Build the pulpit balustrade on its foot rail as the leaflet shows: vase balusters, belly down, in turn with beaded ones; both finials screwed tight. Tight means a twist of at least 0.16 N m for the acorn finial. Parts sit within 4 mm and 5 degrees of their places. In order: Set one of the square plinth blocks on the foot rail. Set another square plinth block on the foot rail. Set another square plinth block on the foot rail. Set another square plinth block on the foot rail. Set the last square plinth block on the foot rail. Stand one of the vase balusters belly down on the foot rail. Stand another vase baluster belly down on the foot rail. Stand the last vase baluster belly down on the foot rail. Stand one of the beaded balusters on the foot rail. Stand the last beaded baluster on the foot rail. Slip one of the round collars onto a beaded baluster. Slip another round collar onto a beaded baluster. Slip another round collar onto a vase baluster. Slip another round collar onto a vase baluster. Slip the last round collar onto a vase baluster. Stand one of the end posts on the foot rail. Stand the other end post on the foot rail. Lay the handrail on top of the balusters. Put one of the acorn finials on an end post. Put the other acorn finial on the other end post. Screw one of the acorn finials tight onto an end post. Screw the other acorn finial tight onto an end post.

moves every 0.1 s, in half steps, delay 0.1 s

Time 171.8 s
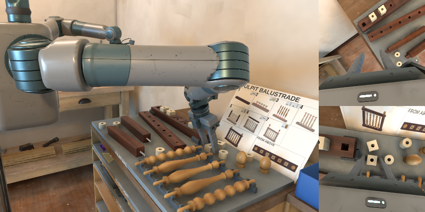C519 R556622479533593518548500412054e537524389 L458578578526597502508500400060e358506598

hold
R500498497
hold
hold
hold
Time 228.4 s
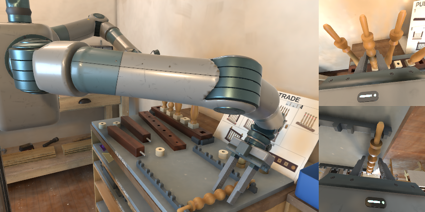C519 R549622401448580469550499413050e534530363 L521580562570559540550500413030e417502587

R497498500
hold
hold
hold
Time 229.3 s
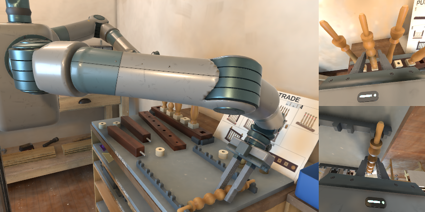C519 R549622401448580470550500413030e533530363 L521581562569560540550500413046e417504587

hold
R497470500 L478490489
R496440505 L456480478
R493406518502500494500 L424468466499502502500e467478511
R487390536508500488500 L400462466498504506500e449466514
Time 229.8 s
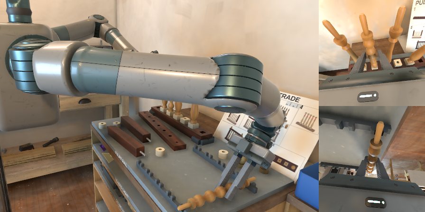C519 R549618401448580470550500413030e533528362 L518580561569560540550500413046e416503588

R478392565511500478500 L388464483495510515500e418456522
R471406591516500472500 L385474504493514523514
R467420612519500466500 L393482529491520532500e369482535
R467430622521500463500 L398488544490522536500e361492533
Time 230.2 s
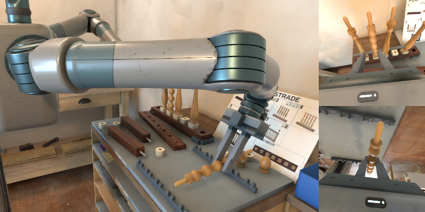C519 R546601410458587475550499414030e531517358 L501574557567565535545502411060e403497591

R465432626523500461500 L404490550489524538500e363500527
R465434626524500460500 L406488551487524536500e374512521
R465434626525500461500 L406488548487524536500e390518514
R467432624525500461500 L406488548489524538500e406514508
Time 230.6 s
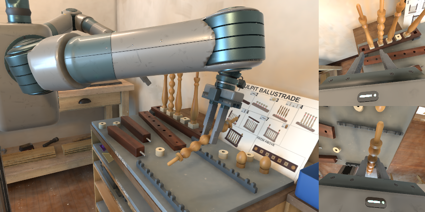C519 R540589431480597486550498414030e531508360 L484573565555580522532504405060e379496596

R465432623524500463500 L404490550489524538500e422510502
R465430623524500460500 L409492548489524538500
R465430623524500460500e497438574 L417504542490522533500
R467430624524500460500e494436584 L430518535492518528500
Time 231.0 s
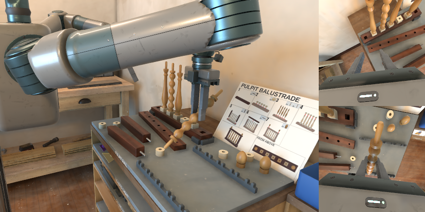C519 R534578453503600501550499413030e531499368 L468571573539592509517502402060e362499597

R467428624524500460500 L451534524496512520500
R467428622524500460500 L470540514497506513500
R467426622524498460500 L486532504
R467426622524498460500e475442608
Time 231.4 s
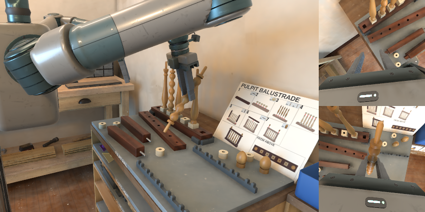C519 R529566475527595514549499413030e529487383 L458576578527596502509500400060e358502597

R467424622524498460500e467442614
R468426623524500460500e462448621
R473432627524500460500e460460624
R486442630524500460500e457474627
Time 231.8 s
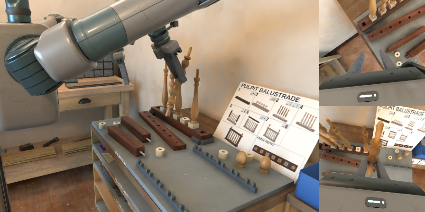C519 R523553497549583527550499413030e523477403 L457578578526597501508499400060e358503598

R504462627521498463500e464494619
R524486619517498467500e475516605
R543514597514500478500e492536583
R555534574510500485500e503548561 Le503506503
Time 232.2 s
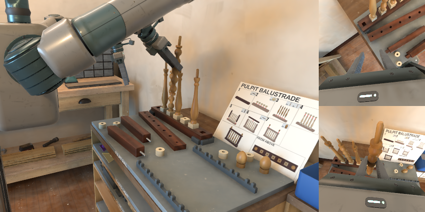C519 R522546519565567536550499413030e516474423 L457578579526597502509499400060e358503598

R553540548
R548542530
R543560521
R541580517
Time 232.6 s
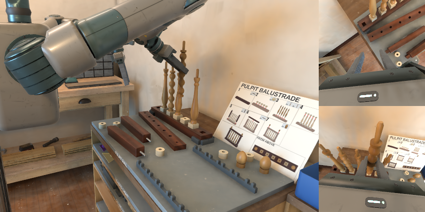C519 R531552531569561539549500413030e517481432 L458578578526597502508499400060e358504598

R532582512e517562523
R519570506e510546519
R507540501e505528512
hold
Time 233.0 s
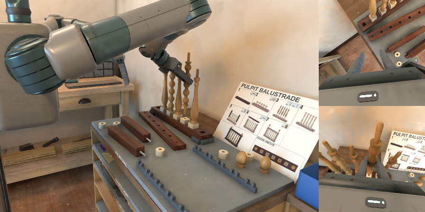C519 R537565534569561539549500413030e520491435 L458578578526597502509499400060e358504598

hold
R498498496
hold
hold
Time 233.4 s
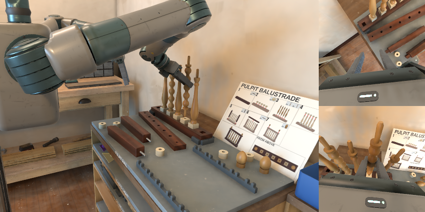C519 R537568534569561539550500413030e520492436 L457578578526597502509499400060e358504598

hold
hold
R498496493 L500496494
R499496492
hold
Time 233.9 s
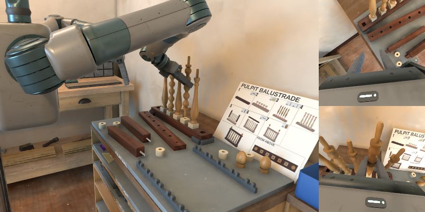C519 R537568534569561539550500413030e520493436 L457578578526597502509499400060e358504598

R500498494 L501498496
hold
hold
R500504497501500498500
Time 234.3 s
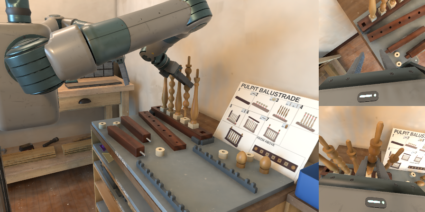C519 R537568533569561539550500413030e520492435 L458578578526597502509499400060e358504598

R501510496
R501520496
R501530496501500498500
R500540497
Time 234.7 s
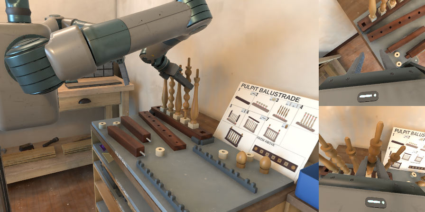C519 R537570533569560540550500413030e521494435 L458578578526597502509499400060e358504598

R498544496
R500542497e501526514
R498536496e501522511
R498524496
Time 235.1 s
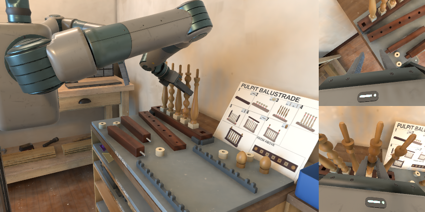C519 R537578533570560540550500413030e522499437 L458578578526597502509499400060e358504598

R498510496
hold
hold
R500502497500500500516
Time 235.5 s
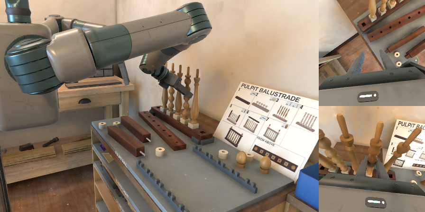C519 R537580533570559540550500413030e522501438 L458578578526597502509499400060e358504598

hold
hold
hold
R495494493
